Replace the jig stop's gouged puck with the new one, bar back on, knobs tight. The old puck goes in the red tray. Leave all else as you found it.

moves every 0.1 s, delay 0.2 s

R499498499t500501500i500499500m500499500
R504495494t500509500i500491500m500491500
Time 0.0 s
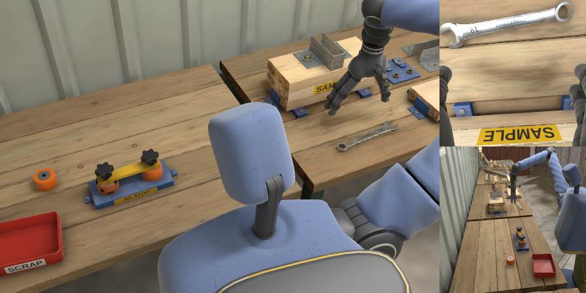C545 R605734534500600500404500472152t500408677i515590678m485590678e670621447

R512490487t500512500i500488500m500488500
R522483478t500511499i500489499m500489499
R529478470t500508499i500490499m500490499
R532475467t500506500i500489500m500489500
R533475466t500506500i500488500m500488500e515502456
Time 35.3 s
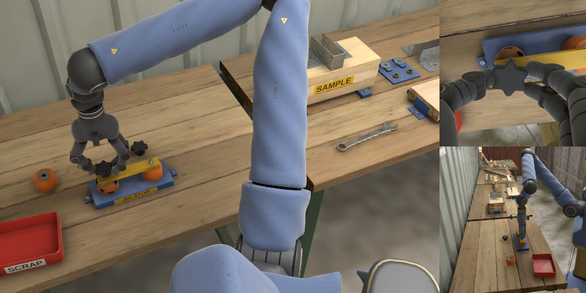C545 R426731462500600500595500530035t500467676i515525677m485525678e533612476

R500497500500450501500
R500497500500463500500
R500497499500482500500
hold
hold
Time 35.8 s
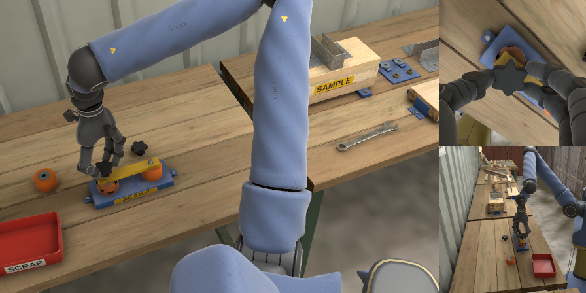C545 R426730463500600500542500591035t500467676i515525677m485525678e532607471

R501498499
R501493499
R500486501500502500500e503505506
R495481512500511500500e500516518
R489480527500522500500e495525527
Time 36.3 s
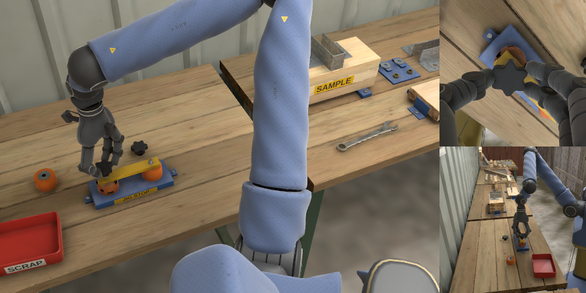C545 R426729463500600500538500593035t500467676i515525677m485525678e533607471

R484487540500535500500e487522523
R481496546501545499500e481511512
R483510543501550499500e478510511
R485522536501551500500
R492537522501547500500
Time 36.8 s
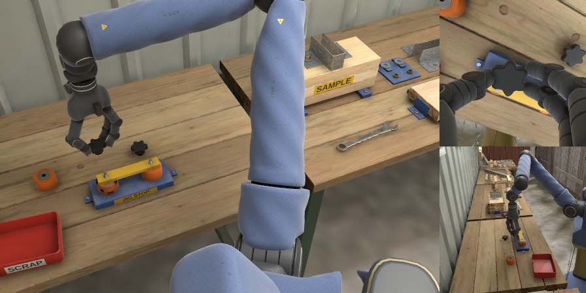C545 R421723476500600499569501572035t500467676i515525677m485525678e530615479

R497547510501539500500
R501545501501523500500
R501537498
R501525498
R501517498501500500500
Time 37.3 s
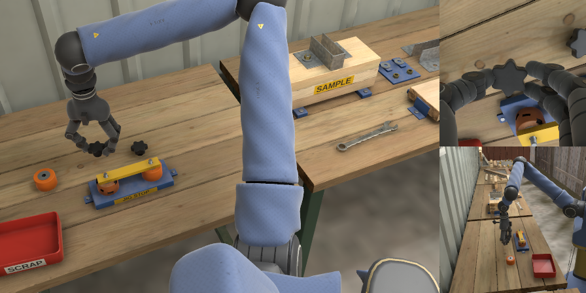C545 R415742489501600499600499499035t500467676i515525677m485525678e522627490

R501508499
Rt500514496m500489497
hold
hold
Rt500507498i500495499m500494499
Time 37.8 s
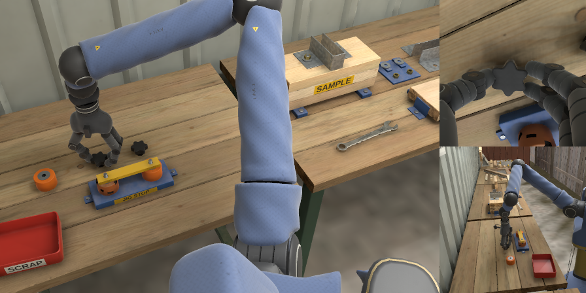C545 R415750489500600500600500498035t500467676i515525677m485525678e521630492

Rt500499500i500499500m500499500
Rt500498500i500501500m500501500
R500496499t500498500i500503500m500503500
R500483499500501500500t500497500i500504500m500504500
R501466498500505500500t500492500i500512500m500512500
R505449495500520500500
R510443491501534500500t500497500
R520458482501541500500t500501500
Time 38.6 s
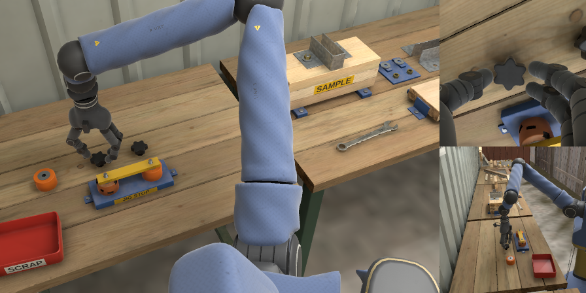C545 R415746489500600500600500497043t500463676i515529678m485529678e522628491

R530478473500541500500
R537493469499540499500e533505501
R540498466499540499500e534502497
R541502464500538499500e534500495
R531516471500528499500e523500496
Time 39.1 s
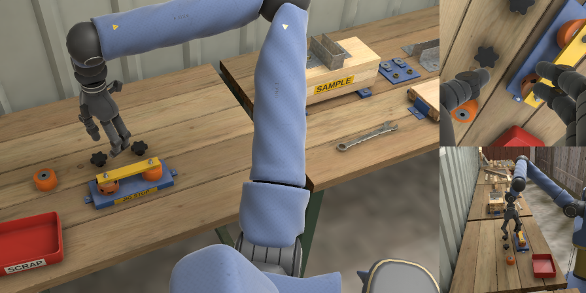C545 R426727479499600500575501434057t500459676i515539678m485539678e537625488

R519529483499515499500e508506504
R508532493499506499500
R502525498
R501513498
hold
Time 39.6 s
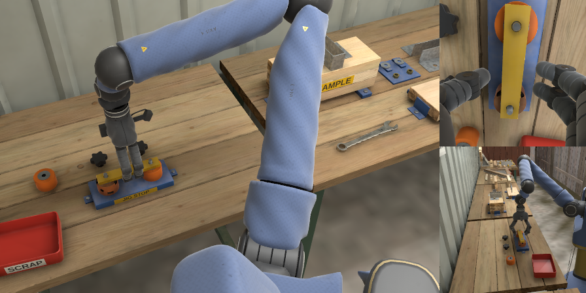C545 R439737468500600500542500409057t500459676i515539678m485539678e546626488

hold
R501498499
hold
hold
Rt500507500i500493500m500493500
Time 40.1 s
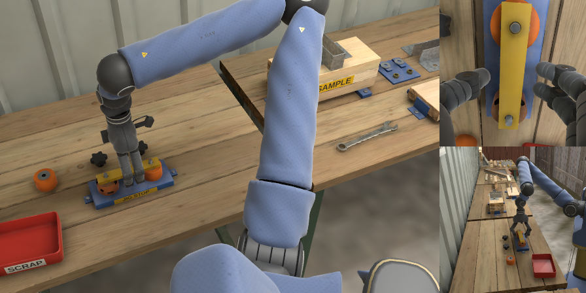C545 R440740468500600500542500409057t500459676i515539678m485539678e545628489

Rt500511500i500488500m500488500
Rt500511500i500488500m500488500
Rt500511500i500488500m500488500
Rt500511500i500489500m500489500
Rt500502500i500499500m500498500
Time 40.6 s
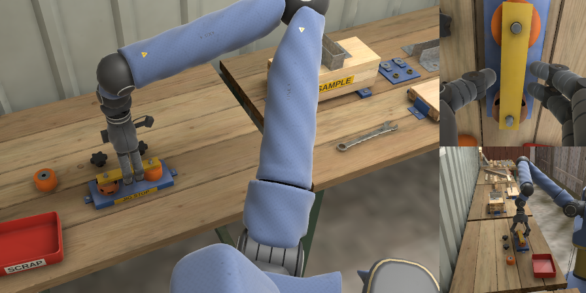C545 R440740468500600500542500409041t500467676i515531678m485531678e545628490

Rt500507498i500495498m500494498
Rt500514494i500489495m500489495
Rt500519492i500485494m500485494
Ri500486495
Rt500519493i500485495m500484495
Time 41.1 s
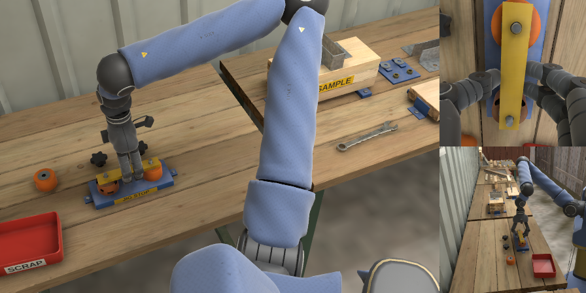C545 R440741468500600500542500409024t500475676i515523677m485523678e545628490

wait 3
R501492498
R501485498
R500477499e505482484
R499471502e505472475
R494470514e500475478
R487475530e493486489
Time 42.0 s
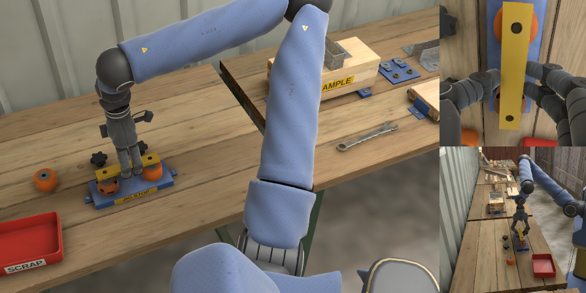C545 R440735469500600500542500409024t500476676i515523677m485522678e546625486

R480486546e482495499
R476498553e475501505
R479516546e474509512
R485531533e478517517
R494538516e486521520
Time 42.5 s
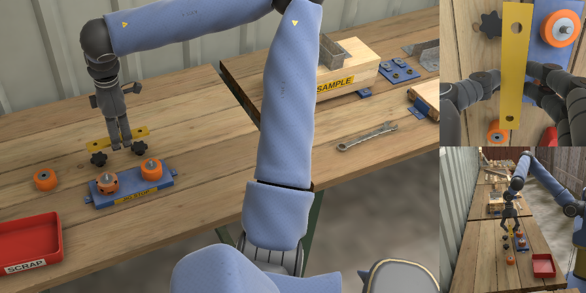C545 R430728488500600499542499409024t500476676i515523677m485522678e541617481

R499537504e492521518
R501529498e495517515
R501519498e497513510
R501507498
hold
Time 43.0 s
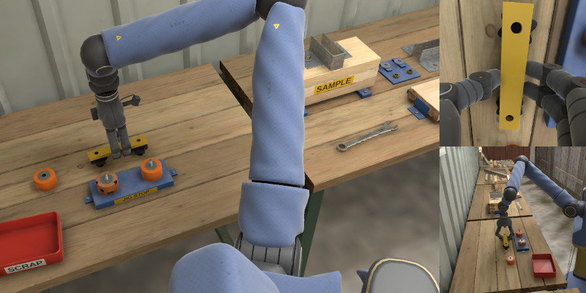C545 R427746495500600500542500409024t500476676i515523677m485522678e533625488

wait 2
R501499499t500514495i500489497m500488496
Rt500505499i500496499m500496499
Rt500499500i500501500m500501500
R500497499t500498500i500502500m500502500
R500488499t500497500i500503500m500503500
R501475498t500496500i500504500m500504500
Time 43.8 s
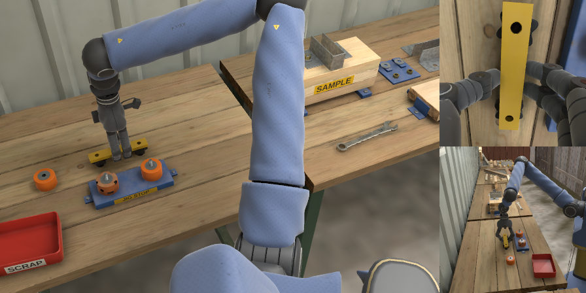C545 R427748495500600500542500409026t500474676i515523678m485523678e533626489

R501458497t500488500i500512500m500513500
R500448492t500481500i500520500m500520500
R498456474t500482500i500519500m500519500
R497472455
R496488443
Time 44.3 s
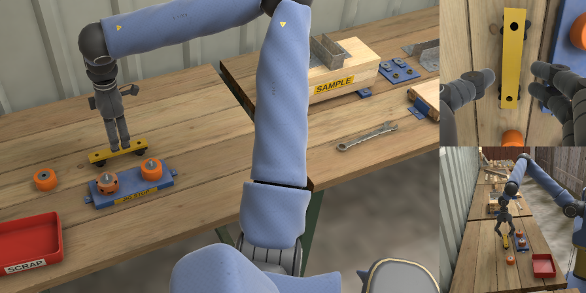C545 R427733494499600500542500409051t500462676i515536678m485536678e536620483

R496498440
R497512448
R498525460
R499534478
R500536492
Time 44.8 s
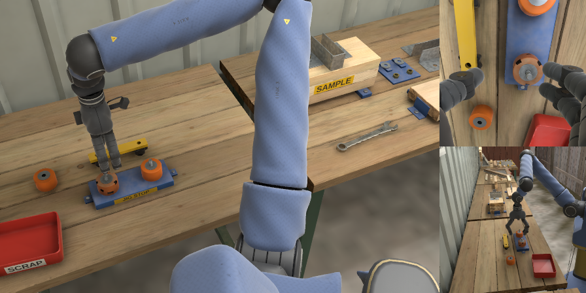C545 R426728468500600501542501409074t500451676i515548678m485548678e534614479

R501530498
R502521498
R501509498
hold
hold
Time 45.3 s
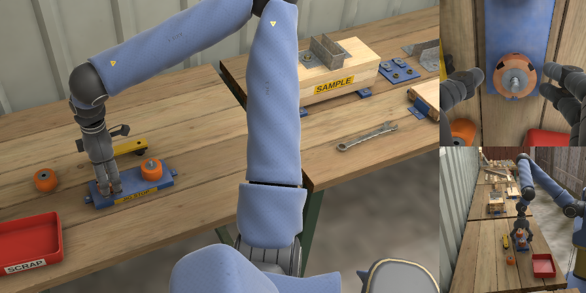C545 R425744463500600500542500409074t500451676i515548678m485548678e528620485

hold
Rt500504500i500496500m500496500
Rt500512500i500488500m500488500
Rt500512500m500488500
Rt500512500i500488500m500488500
Rt500503500i500498500m500498500
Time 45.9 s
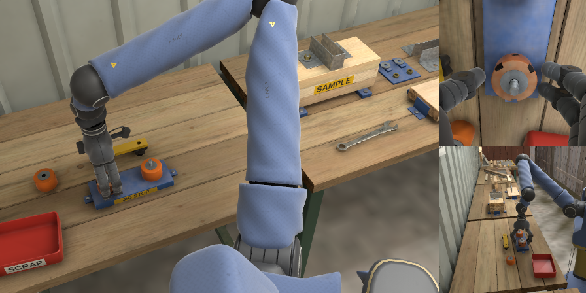C545 R425744462500600500542500409066t500455676i515544678m485544678e528621485

Rt500505499i500497500m500496499
Rt500513496i500491498m500490497
Rt500520494i500485496m500484496
R501497499
R501491499t500520494i500484496m500483496
R501484498
R500474498
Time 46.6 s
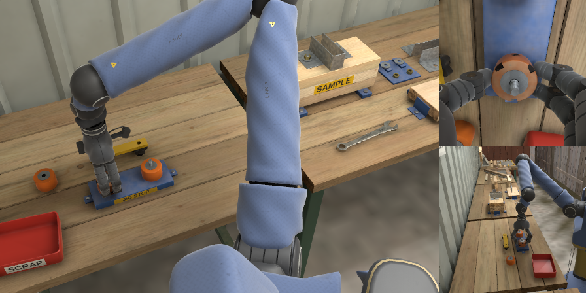C545 R425744463500600500542500409048t500464676i515535677m485535678e528621485

R501466498
R501461499
R499462497
R489467489500496500500e493488489
R479475478500492499500e478495497
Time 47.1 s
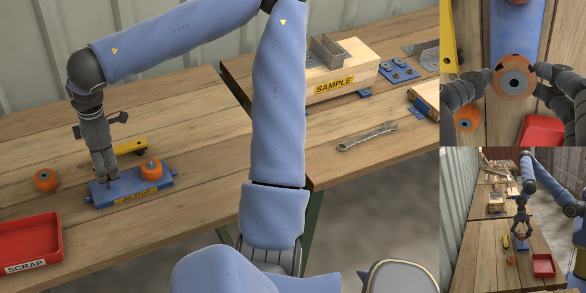C545 R425730462500600500542500409047t500464676i515535677m485535678e532616480

R469486467500485499500e464495496
R461494460500479500500e457489488
R460497457500474500500
R461497457500472501500e454493487
R461497458499471501500e454502494
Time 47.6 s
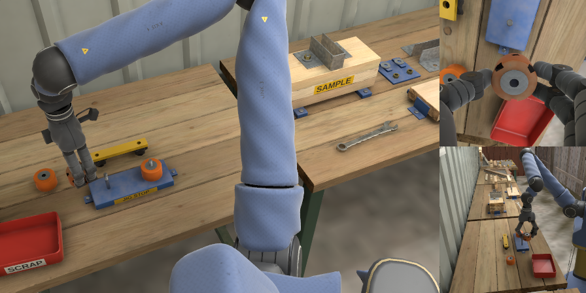C545 R411722448501600500563500422047t500464676i515535677m485535678e519610474

R461499459499471501500e453505495
R460499459499471501500e449512498
R460501458499472501500e446521505
R466511464499475501500e449527509
R476524474499479501500e457528511
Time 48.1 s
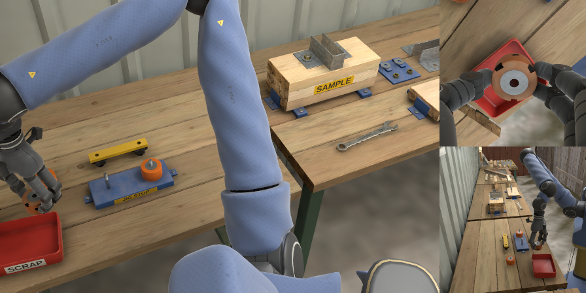C545 R390722426501600501593500464047t500464676i515535677m485535678e494608467

R488529486499484501500e470530516
R497527494500489501500e482525516
R501517498500494501500
hold
R501498499
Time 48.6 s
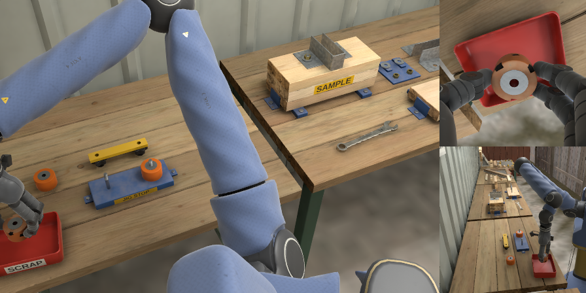C545 R381735417500600500600500494047t500464676i515535677m485535678e474620471

R501498499
hold
hold
hold
R501498500
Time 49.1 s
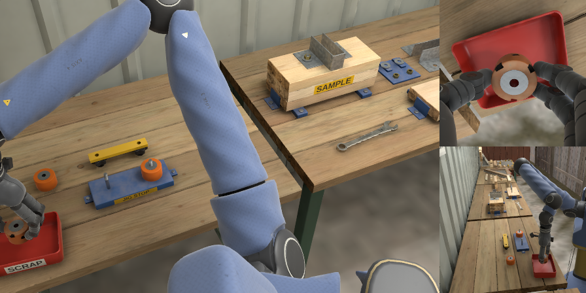C545 R381735417500600500600500494047t500464676i515535677m485535678e474621472

hold
R501498499
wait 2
R501510498
R500522498
R500527499
